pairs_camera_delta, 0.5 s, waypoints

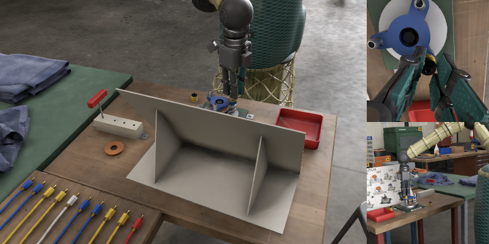R 152 -99 980, 7 78 62, 73 -46 50, 17. Camera 658, -7 -78 -62

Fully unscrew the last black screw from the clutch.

position x=+0 y=+0 z=+0 rotation rx=-3.9 ry=-45.4 rz=-35.7 grip=-17
